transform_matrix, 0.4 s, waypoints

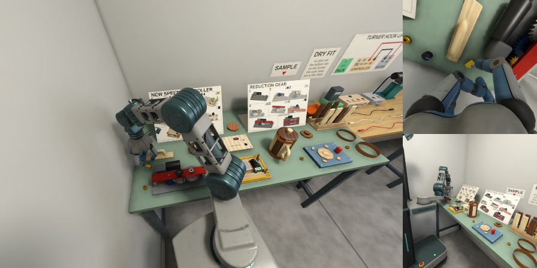R 527 231 74, -3 2 -100, -88 48 4, 0, tips 0 29 121, 28 0 159, 0 32 158, -28 0 159. Base. Camera 15 134 698, 65 -26 -71, -37 -93 0
matrix: -0.482 -0.876 -0.033 0.527 -0.876 0.482 0.017 0.231 0.001 0.037 -0.999 0.074; gripper: 0.000; thumb: 0.000 0.029 0.121; index: 0.028 0.000 0.159; middle: 0.000 0.032 0.158; ring: -0.028 0.000 0.159
base: 0.000 0.000 0.000

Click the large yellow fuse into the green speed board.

matrix: -0.436 -0.900 -0.017 0.525 -0.900 0.435 0.009 0.234 -0.001 0.020 -1.000 0.068; thumb: 0.000 0.028 0.121; index: 0.026 0.000 0.157; ring: -0.026 0.000 0.157
